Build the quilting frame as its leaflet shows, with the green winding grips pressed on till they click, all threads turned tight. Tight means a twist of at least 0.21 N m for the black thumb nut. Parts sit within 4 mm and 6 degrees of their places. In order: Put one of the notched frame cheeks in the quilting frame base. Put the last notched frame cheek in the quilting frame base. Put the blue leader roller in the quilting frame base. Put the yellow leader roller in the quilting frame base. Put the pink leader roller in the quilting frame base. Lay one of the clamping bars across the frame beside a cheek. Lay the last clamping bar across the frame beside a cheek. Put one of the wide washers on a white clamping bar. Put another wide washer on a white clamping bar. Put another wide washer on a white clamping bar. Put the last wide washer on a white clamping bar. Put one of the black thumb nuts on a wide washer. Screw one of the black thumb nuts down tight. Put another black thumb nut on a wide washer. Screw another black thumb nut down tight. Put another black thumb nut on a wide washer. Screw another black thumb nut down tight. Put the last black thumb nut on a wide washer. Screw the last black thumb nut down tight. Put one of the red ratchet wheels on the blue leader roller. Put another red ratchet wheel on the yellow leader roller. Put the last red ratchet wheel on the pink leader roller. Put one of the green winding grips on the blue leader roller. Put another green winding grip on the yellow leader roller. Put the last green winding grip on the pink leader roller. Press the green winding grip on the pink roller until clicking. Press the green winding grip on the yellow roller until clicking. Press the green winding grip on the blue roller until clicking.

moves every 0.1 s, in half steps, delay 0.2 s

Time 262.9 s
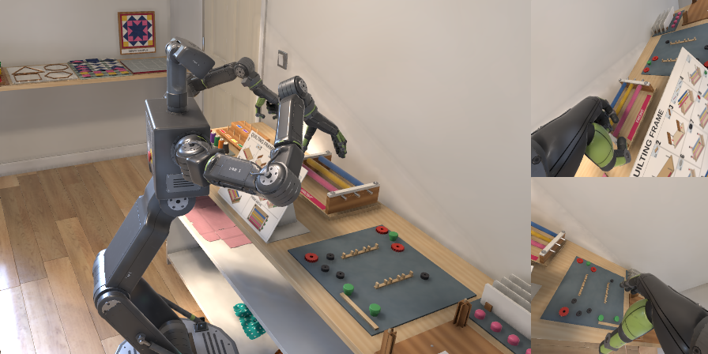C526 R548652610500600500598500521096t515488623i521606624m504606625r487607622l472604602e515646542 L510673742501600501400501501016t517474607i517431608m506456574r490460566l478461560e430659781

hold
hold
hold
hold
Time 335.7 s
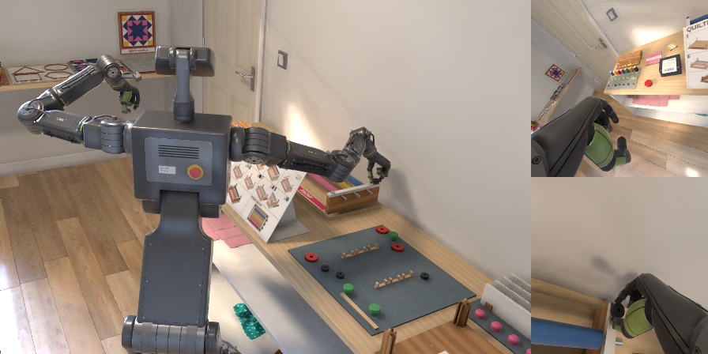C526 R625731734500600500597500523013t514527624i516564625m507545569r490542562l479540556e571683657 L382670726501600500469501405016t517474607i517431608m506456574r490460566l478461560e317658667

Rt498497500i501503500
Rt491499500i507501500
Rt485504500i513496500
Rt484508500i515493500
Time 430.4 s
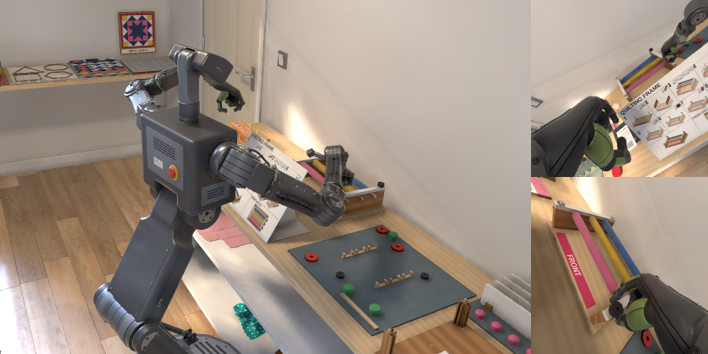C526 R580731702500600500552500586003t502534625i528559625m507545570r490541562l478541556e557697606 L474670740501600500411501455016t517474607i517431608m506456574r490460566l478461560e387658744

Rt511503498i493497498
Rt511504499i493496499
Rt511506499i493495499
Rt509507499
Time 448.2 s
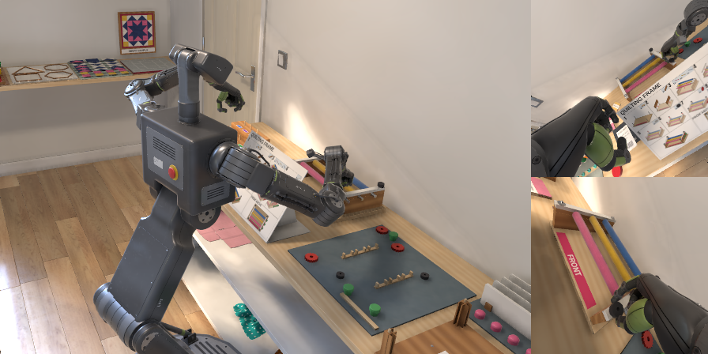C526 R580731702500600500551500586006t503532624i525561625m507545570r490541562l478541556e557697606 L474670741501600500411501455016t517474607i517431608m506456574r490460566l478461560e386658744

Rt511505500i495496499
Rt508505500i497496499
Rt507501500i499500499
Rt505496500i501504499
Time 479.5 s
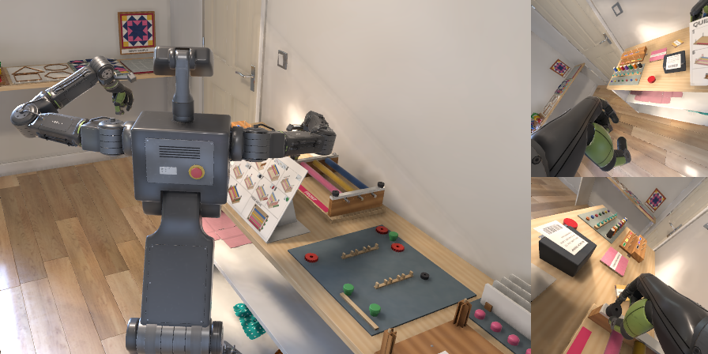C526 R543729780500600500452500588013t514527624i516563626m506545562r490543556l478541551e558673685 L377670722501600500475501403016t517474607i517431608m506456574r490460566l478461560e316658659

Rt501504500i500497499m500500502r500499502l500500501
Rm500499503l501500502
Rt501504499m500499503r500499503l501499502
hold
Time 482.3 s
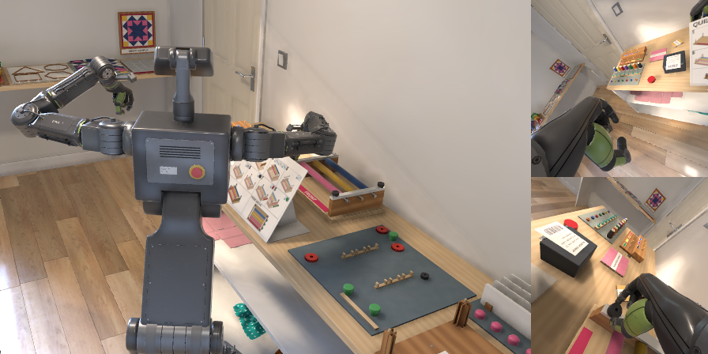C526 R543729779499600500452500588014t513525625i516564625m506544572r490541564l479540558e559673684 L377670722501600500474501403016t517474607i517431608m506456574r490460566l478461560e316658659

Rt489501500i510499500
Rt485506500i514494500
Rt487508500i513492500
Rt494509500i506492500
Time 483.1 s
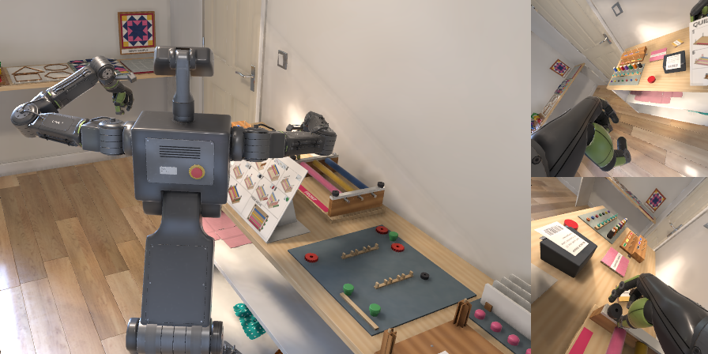C526 R543729779499600500452500588003t498533625i530557625m506544572r490541564l479540558e559673684 L377670722501600500475501403016t517474607i517431608m506456574r490460566l478461560e316658659

Rt506502500i496497499
Rt508502500i496498499
Rt509502499i494498498
Rt511502499i494498498
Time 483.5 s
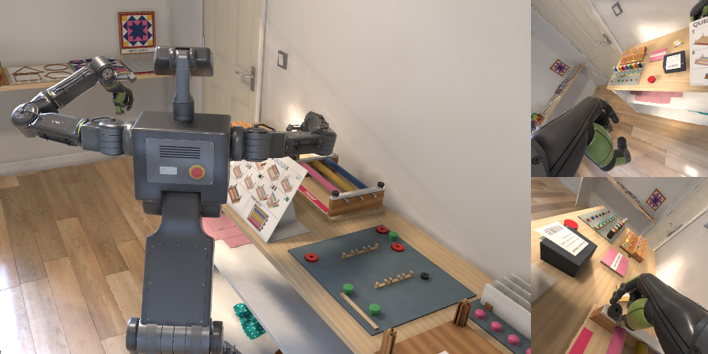C526 R543729779499600500452500588003t500533625i528557625m506544572r490541564l479540558e559673684 L377670722501600500475501403016t517474607i517431608m506456574r490460566l478461560e316658659

Rt511503498i493498498
Rt511505499i494497499
Rt509506499i495496499
Rt505500500i496502500
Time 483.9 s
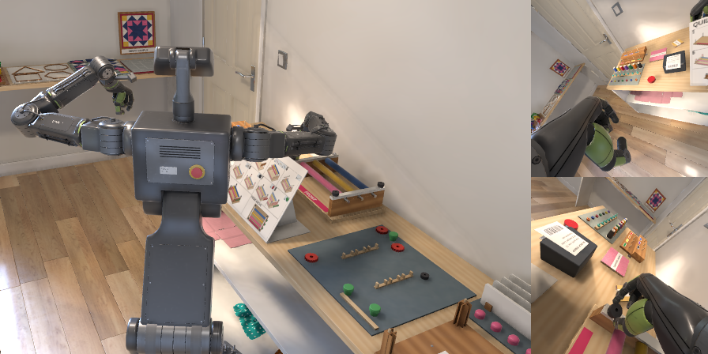C526 R543729779499600500452500588011t508527624i520562625m506544572r490541564l479540558e559673684 L377670722501600500474501403016t517474607i517431608m506456574r490460566l478461560e316658659

Rt503497500i498504500
Rt501496500i499506500
Rt498497500i502504500
Rt492500500i509501500
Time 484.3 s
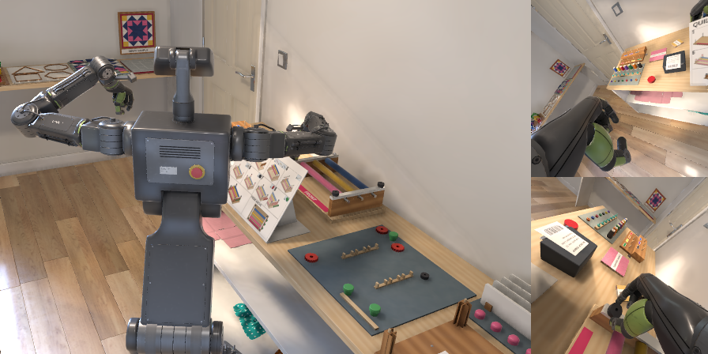C526 R543729779499600500452500588015t513524625i515565625m506544572r490541564l479540558e559673684 L377670722501600500475501403016t517474607i517431608m506456574r490460566l478461560e316658659

Rt486504500i513496500
Rt485508500i514492500
Rt491509500i509492500
Rt499509499i502492499
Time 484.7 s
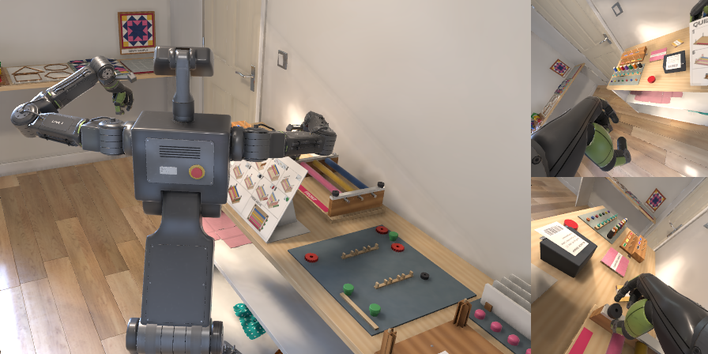C526 R543729779499600500452500588016t503524625i526566626m506544572r490541564l479540558e559673684 L377670722501600500475501403016t517474607i517431608m506456574r490460566l478461560e316658659

Rt505509499i496492498
Rt507508499i494492498
Rt507504500i496496499
Rt506502500i496497499
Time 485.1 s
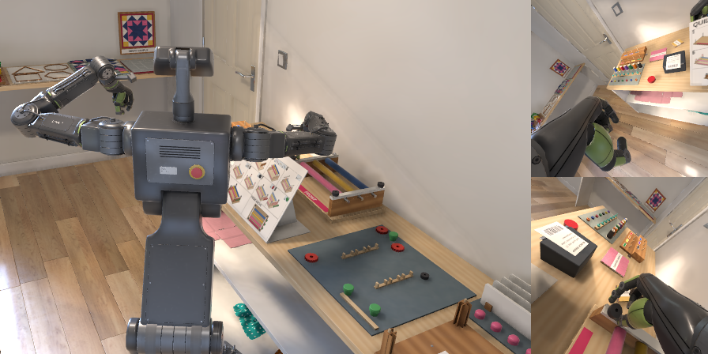C526 R543729779500600500452500588002t499534624i530557625m506544572r490541564l479540558e559673684 L377670722501600500475501403016t517474607i517431608m506456574r490460566l478461560e316658659

Rt508502500i496497499
Rt509502500i495498499
Rt510502499i494498498
Rt511503499i493498498
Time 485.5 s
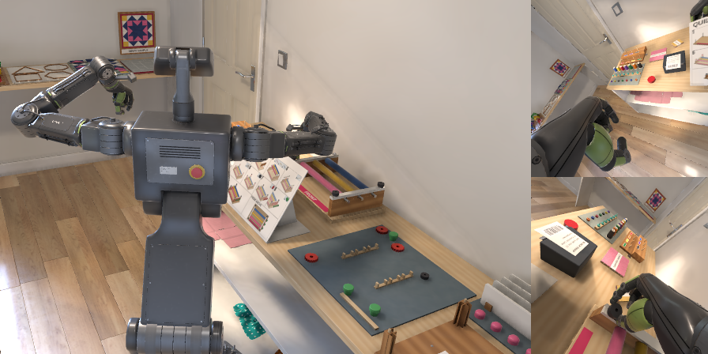C526 R543729779499600500452500588004t501532624i527558625m506544572r490541564l479540558e559673684 L377670722501600500475501403016t517474607i517431608m506456574r490460566l478461560e316658659

Rt511504499i493497498
Rt510505499i494496499
Rt509507499
Rt505499500i498503500
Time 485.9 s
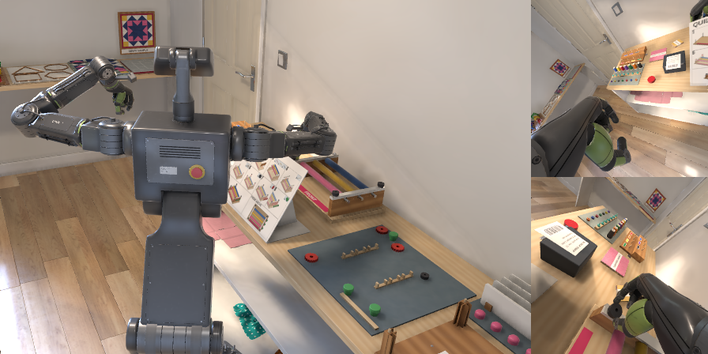C526 R543729779499600500452500588012t508527625i518563625m506544572r490541564l479540558e559673684 L377670722501600500474501403016t517474607i517431608m506456574r490460566l478461560e316658659

Rt503496500i499505500
Rt501496500i501505500
Rt495498500i506503500
Rt488503500i512498500
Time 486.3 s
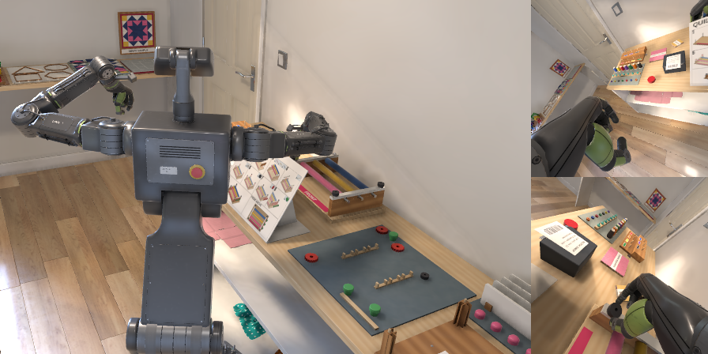C526 R543729779499600500452500588017t513523625i515566625m506544572r490541564l479540558e559673684 L377670722501600500474501403016t517474607i517431608m506456574r490460566l478461560e316658659

Rt484507500i514493500
Rt488509500i511491500
R500498498t496509499i504492499
Rt504509499i498492498
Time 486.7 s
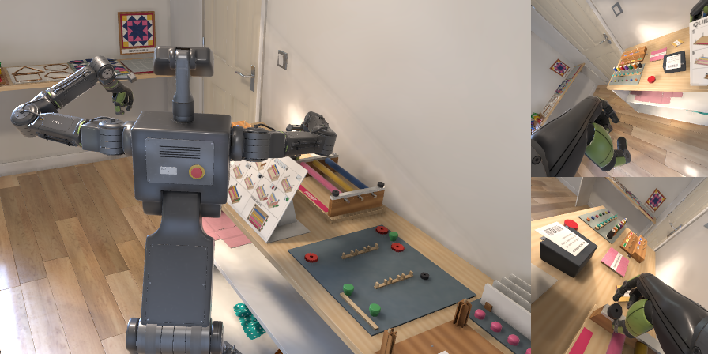C526 R543729779499600500452500588013t499526625i529564626m506544572r490541564l479540558e559673684 L377670722501600500475501403016t517474607i517431608m506456574r490460566l478461560e316658659

Rt507508499i495492498
Rt507504500i495495499
hold
Rt507503500i495497499
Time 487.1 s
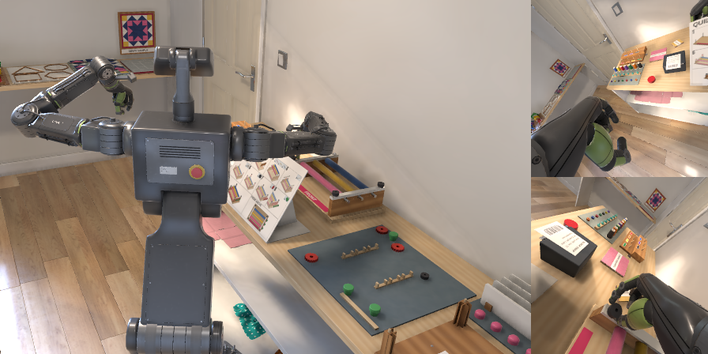C526 R543729779499600500452500588002t499534624i530557625m506544572r490541564l479540558e559673684 L377670722501600500475501403016t517474607i517431608m506456574r490460566l478461560e316658659

Rt509502500i495497499
Rt510502499i494498498
Rt511503499i493498498
Rt511503499i493497498
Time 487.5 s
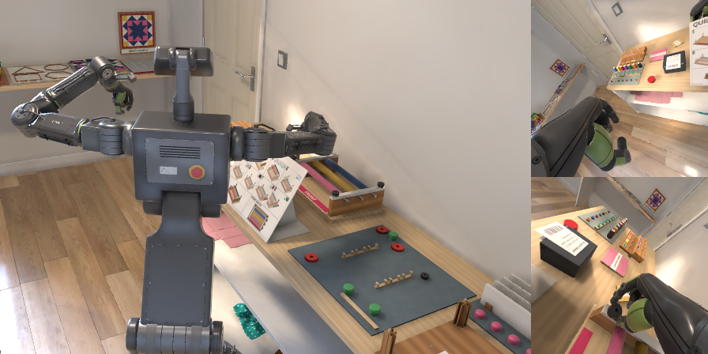C526 R543729779499600500452500588006t501531624i526559626m506544572r490541564l479540558e559673684 L377670722501600500474501403016t517474607i517431608m506456574r490460566l478461560e316658659

Rt511505499i494496498
Rt510506499
Rt506499500i498502500
Rt504496500i499504500
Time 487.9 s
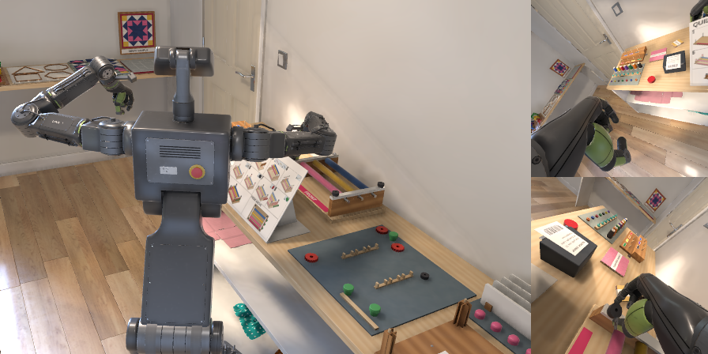C526 R543729779499600500452500588011t508527624i518563625m506544572r490541564l479540558e559673684 L377670722501600500474501403016t517474607i517431608m506456574r490460566l478461560e316658659

Rt502495500i499505500
Rt498497500i503503500
Rt491501500i509500500
Rt485505500i514495500
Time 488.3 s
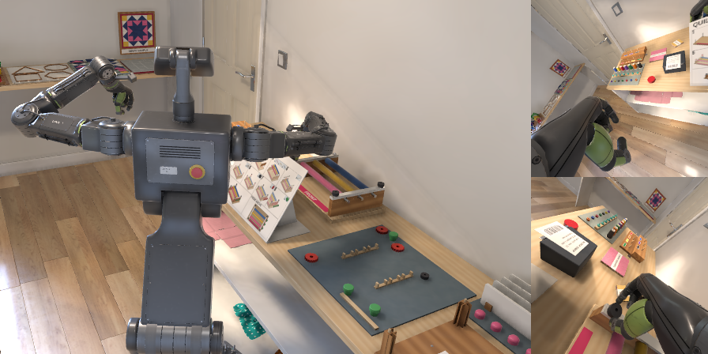C526 R543729779499600500452500588018t513523625i516568625m506544572r490541564l479540558e559673684 L377670722501600500475501403016t517474607i517431608m506456574r490460566l478461560e316658659

Rt486508500i514492500
Rt492509500i507492500
Rt500509499i500492499
Rt506509500i495492499
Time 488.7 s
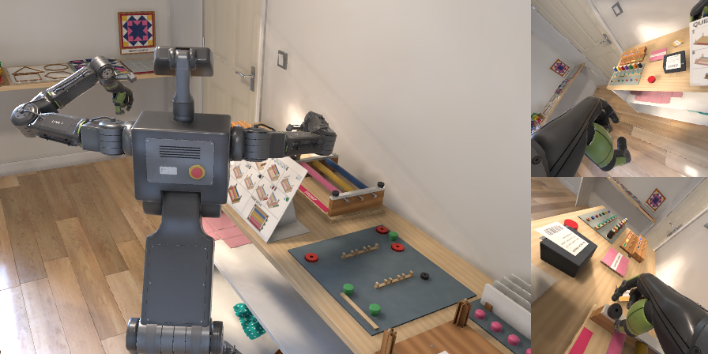C526 R543729779499600500452500588011t497527625i531562625m506544572r490541564l479540558e559673684 L377670722501600500475501403016t517474607i517431608m506456574r490460566l478461560e316658659

Rt507508499i495493498
Rt507503500i496496499
Rt507502500i496496499
Rt508502500i495497498
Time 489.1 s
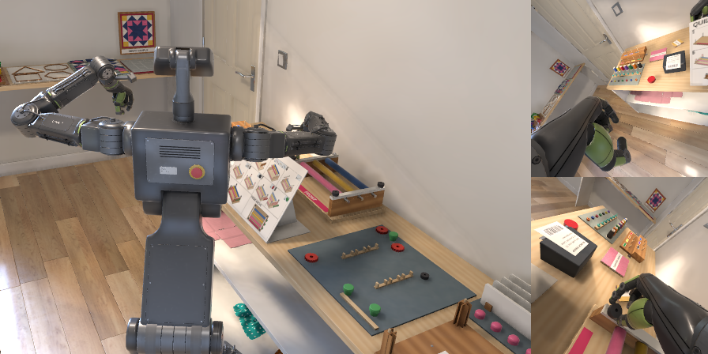C526 R543729779499600500452500588001t499534624i529557625m506544572r490541564l479540558e559673684 L377670722501600500475501403016t517474607i517431608m506456574r490460566l478461560e316658659

Rt509502500i494497498
Rt510502499i493498498
Rt511503499i493497498
Rt511504498i494496498
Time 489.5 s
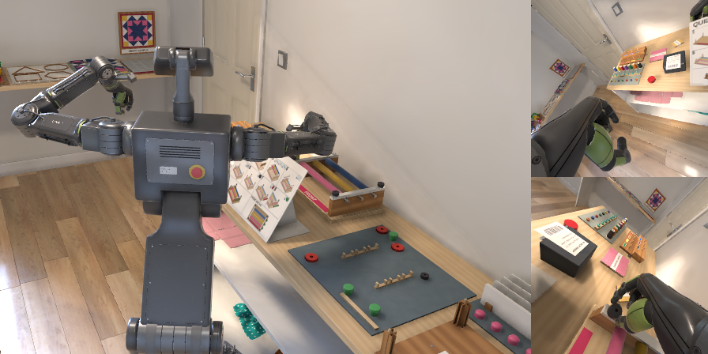C526 R543729779499600500452500588007t502530625i525560625m506544572r490541564l479540558e559673684 L377670722501600500474501403016t517474607i517431608m506456574r490460566l478461560e316658659

Rt510505499i495495499
hold
Rt504498500i498503500
Rt502495500i500506500
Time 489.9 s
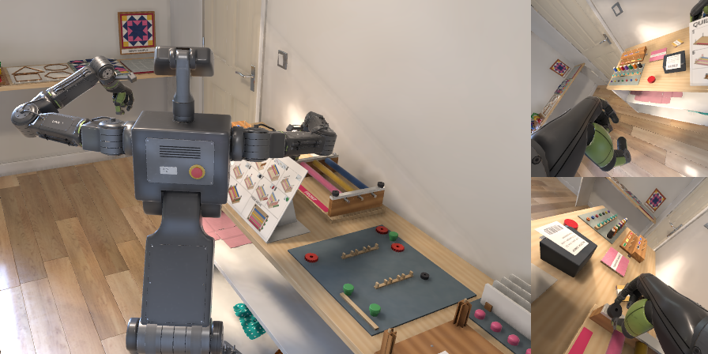C526 R543729779499600500452500588012t511527624i516563625m506544572r490541564l479540558e559673684 L377670723501600500474501403016t517474607i517431608m506456574r490460566l478461560e316658659

Rt499496500i501505500
R498498498t493498500i507502500
Rt487503500i512497500
Rt485508500i514493500
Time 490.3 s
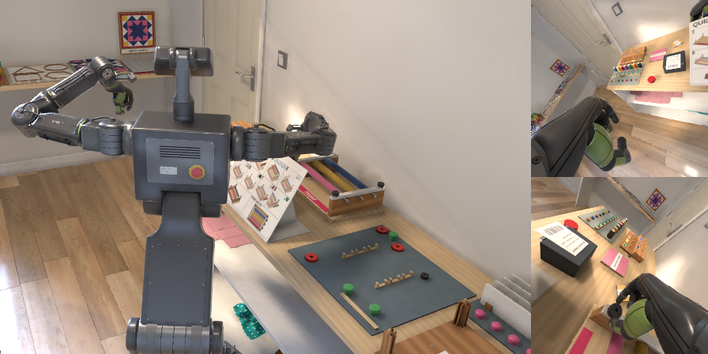C526 R543729779499600500452500588019t513523625i516568626m506544572r490541564l479540558e559673684 L377670722501600500475501403016t517474607i517431608m506456574r490460566l478461560e316658659

Rt490509500i510492500
Rt497509500i503492499
Rt504509500i497492499
Rt507508499i495492498
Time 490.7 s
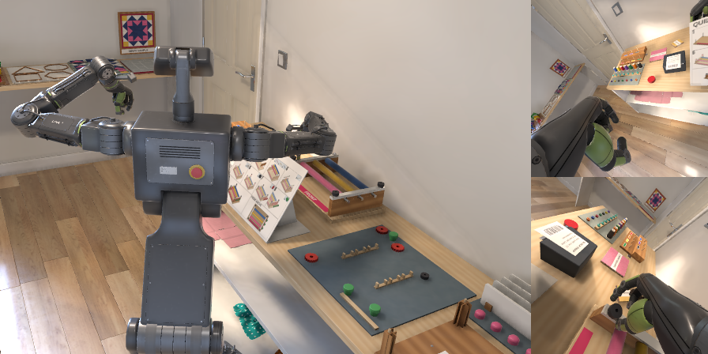C526 R543729779499600500452500588008t497529625i532561626m506544572r490541564l479540558e559673684 L377670722501600500475501403016t517474607i517431608m506456574r490460566l478461560e316658659

Rt507504500i496495499
Ri496497499
Rt507502500i496498499
Rt508502499i495498498
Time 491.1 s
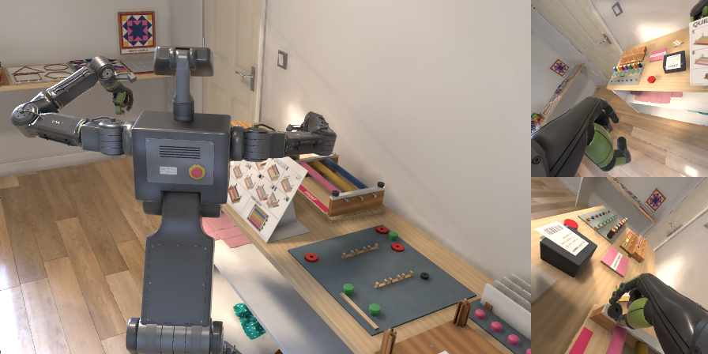C526 R543729779499600500452500588001t500534624i529557625m506544572r490541564l479540558e559673684 L377670722501600500475501403016t517474607i517431608m506456574r490460566l478461560e316658659

Rt510502499i494498498
Rt510502499i493498498
Rt511503499i493497499
Rt510505499i494496499
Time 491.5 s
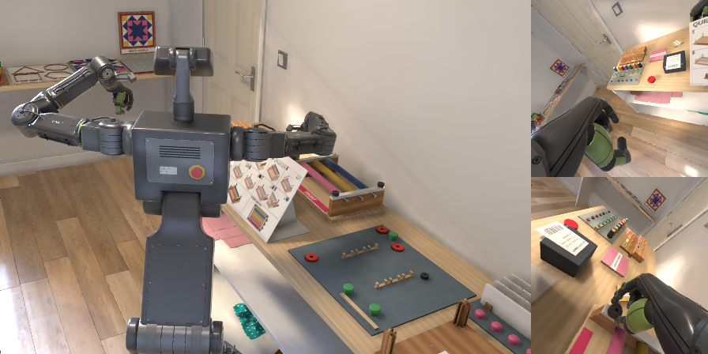C526 R543729779499600500452500588008t504530624i523560625m506544572r490541564l479540558e559673684 L377670723501600500474501403016t517474607i517431608m506456574r490460566l478461560e316658659

Rt509506499i496496499
Rt505499500i498503500
Rt503496500i499505500
Rt501496500i500506500
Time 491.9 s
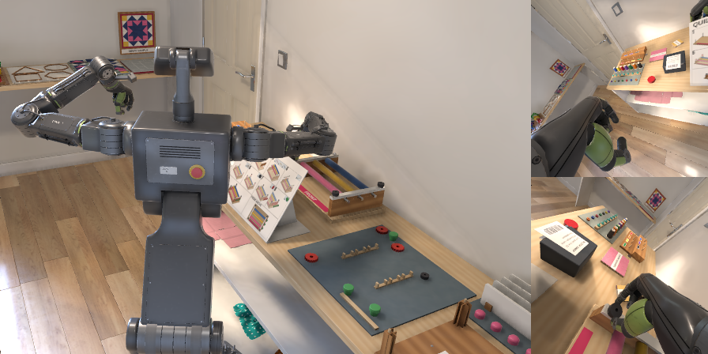C526 R543729779499600500452500588012t512526625i516563625m506544572r490541564l479540558e559673684 L377670722501600500474501403016t517474607i517431608m506456574r490460566l478461560e316658659

Rt495498500i504504500
Rt489501500i511499500
Rt485506500i515494500
Rt487508500i513492500
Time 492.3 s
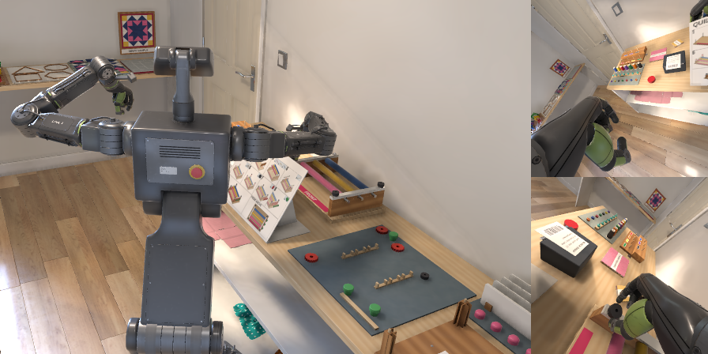C526 R542729779499600500452500588019t511522625i518569625m506544572r490541564l479540558e559673684 L377670722501600500475501403016t517474607i517431608m506456574r490460566l478461560e316658659

Rt494509499i505492499
Rt502509499i499492499
Rt507509499i495491498
Rt507505500i495494499
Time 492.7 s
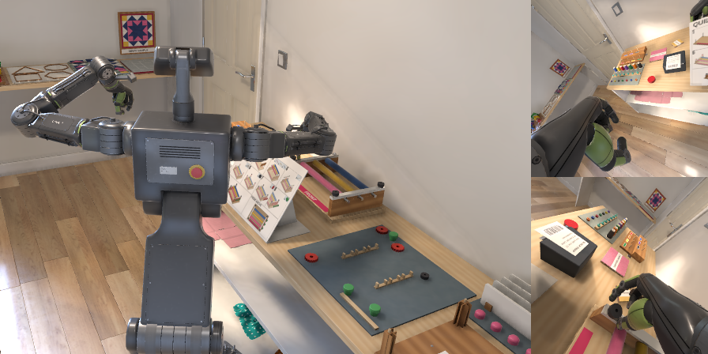C526 R543729779499600500452500588006t497531625i532560625m506544572r490541564l479540558e559673684 L377670722501600500475501403016t517474607i517431608m506456574r490460566l478461560e316658659

Rt506503500
Rt507502500i496497499
Rt508502500i495498499
Rt509502499i494499498
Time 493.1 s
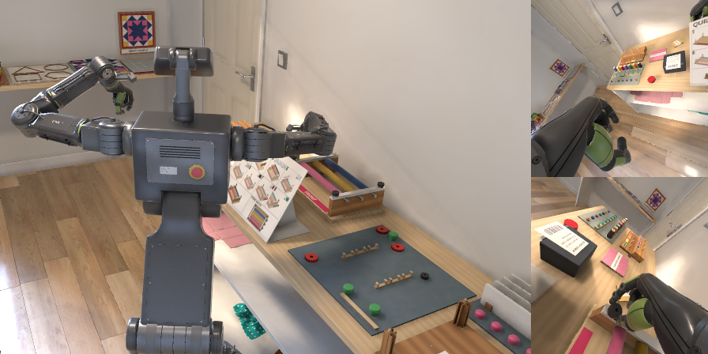C526 R543729779499600500452500588002t500533624i528557625m506544572r490541564l479540558e559673684 L377670722501600500474501403016t517474607i517431608m506456574r490460566l478461560e316658659

Rt510502499i493499498
Rt511503499i493498498
Rt511505499i494497499
Rt510506499i495496499
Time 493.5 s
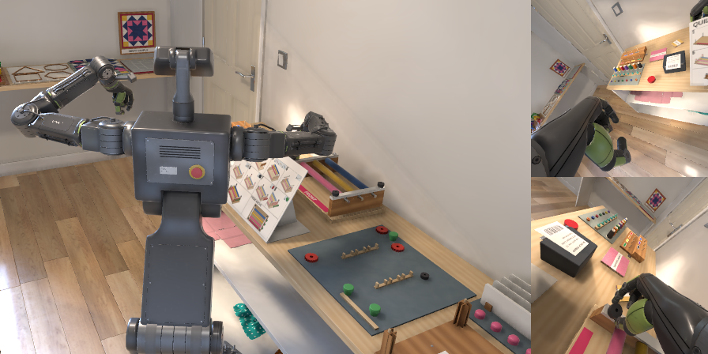C526 R543729779499600500452500588009t505528624i522561625m506544572r490541564l479540558e559673684 L377670722501600500474501403016t517474607i517431608m506456574r490460566l478461560e316658659

Rt506500500i497502500
Rt504497500i499504500
Rt502496500i499506500
Rt498497500i502504500
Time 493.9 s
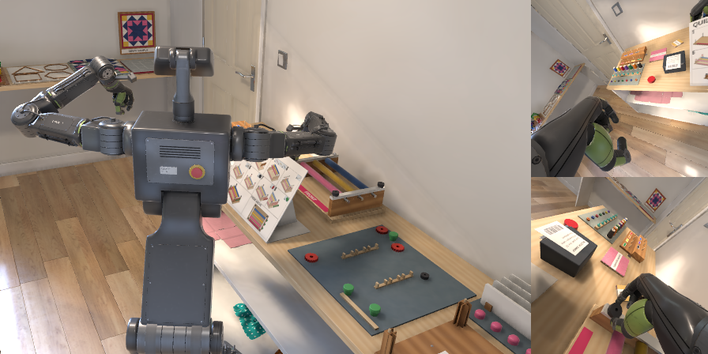C526 R543729779499600500452500588014t512525625i516564625m506544572r490541564l479540558e559673684 L377670722501600500474501403016t517474607i517431608m506456574r490460566l478461560e316658659

Rt492500500i508501500
Rt486505500i514496500
Rt485508500i514492500
Rt491509500i509492500
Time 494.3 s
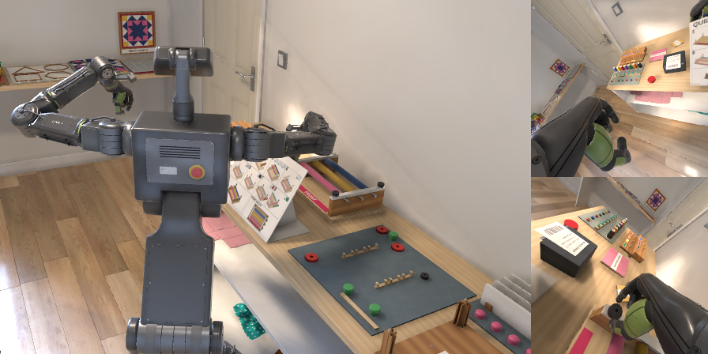C526 R542729779499600500452500588019t508522625i521568625m506544572r490541564l479540558e559673684 L377670722501600500475501403016t517474607i517431608m506456574r490460566l478461560e316658659

Rt499509499i501492499
Rt505509500i496492499
Rt507508499i495492498
Rt507504500i496495499
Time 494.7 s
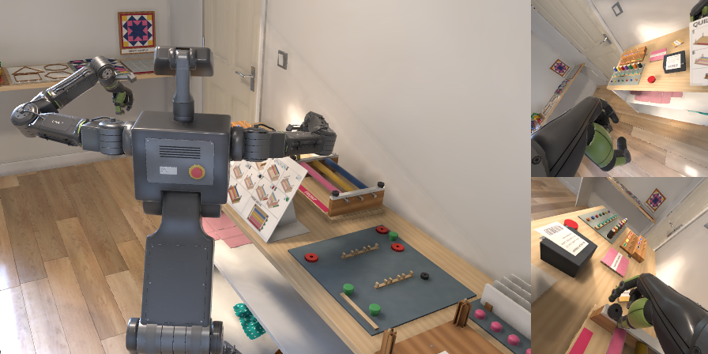C526 R543729779499600500452500588004t498532625i531559625m506544572r490541564l479540558e559673684 L377670722501600500475501403016t517474607i517431608m506456574r490460566l478461560e316658659

Rt507503500i496497499
Rt507502500i495497499
Rt509502499i495498498
Rt510502499i494498498
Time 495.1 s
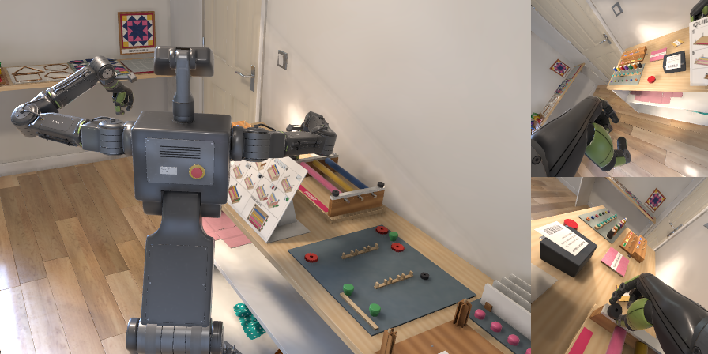C526 R543729779499600500452500588003t500532625i528557625m506544572r490541564l479540558e559673684 L377670722501600500475501403016t517474607i517431608m506456574r490460566l478461560e316658659

Rt511503499i493498498
Rt511504499i493497499
Rt510506499i494496499
Rt509507499
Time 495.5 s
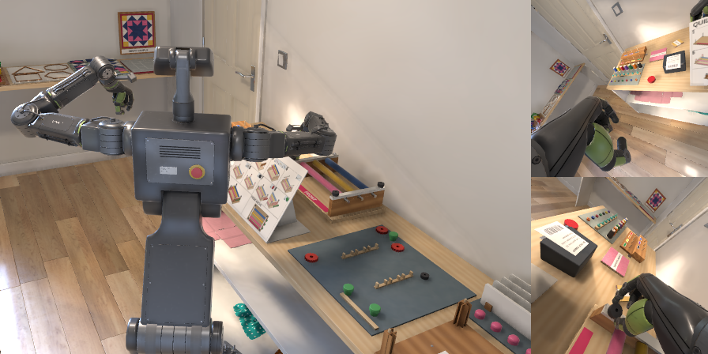C526 R543729779499600500452500588010t505528624i522561625m506544572r490541564l479540558e559673684 L377670722501600500475501403016t517474607i517431608m506456574r490460566l478461560e316658659

Rt505499500i498503500
Rt503496500i499505500
Rt501496500i501505500
Rt495499500i506503500
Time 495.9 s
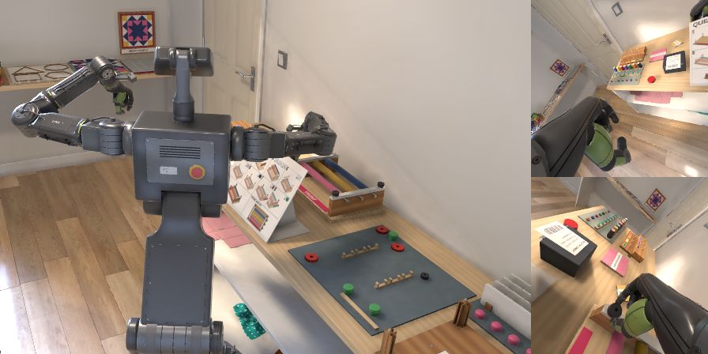C526 R543729779499600500452500588014t512525625i516564626m506544572r490541564l479540558e559673684 L377670722501600500474501403016t517474607i517431608m506456574r490460566l478461560e316658659

Rt488503500i511498500
Rt485507500i515494500
Rt488509500i511492500
Rt496509499i505492499
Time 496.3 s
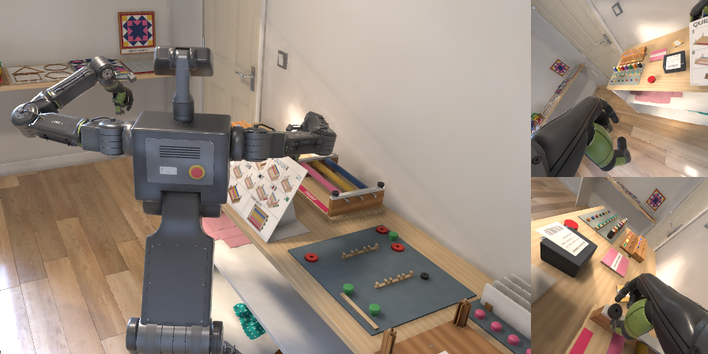C526 R542729779499600500452500588017t505524625i524567626m506544572r490541564l479540558e559673684 L377670722501600500475501403016t517474607i517431608m506456574r490460566l478461560e316658659

Rt503509499i498492498
Rt507508499i495492498
Rt507504500i495495499
Rt507503500
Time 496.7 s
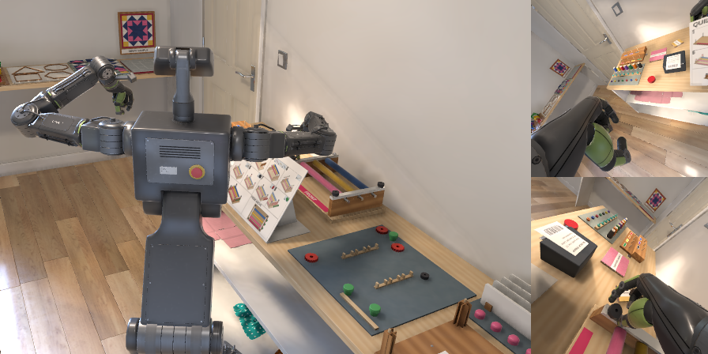C526 R543729779500600500452500588002t498533624i531557625m506544572r490541564l479540558e559673684 L377670722501600500475501403016t517474607i517431608m506456574r490460566l478461560e316658659

Rt507503500i495497499
Rt509502500i495497499
Rt510502499i494498498
Rt511503499i494498498
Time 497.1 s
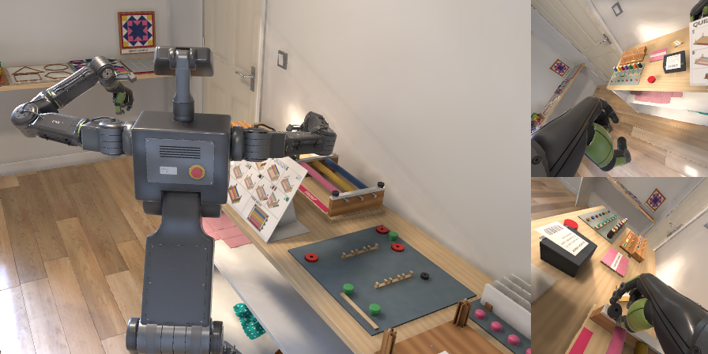C526 R543729779499600500452500588004t500532624i527558625m506544572r490541564l479540558e559673684 L377670722501600500474501403016t517474607i517431608m506456574r490460566l478461560e316658659

Rt511504499i493497498
Rt511505499i494496498
Rt510506499i495495499
Rt506499500i497502500
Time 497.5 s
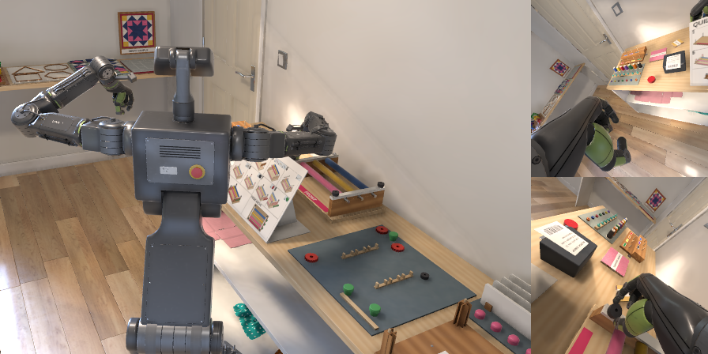C526 R543729779499600500452500588011t507528624i520563625m506544572r490541564l479540558e559673684 L377670723501600500474501403016t517474607i517431608m506456574r490460566l478461560e316658659

Rt504496500i499504500
Rt502495500i500505500
Rt498497500i503503500
Rt491501500i509500500
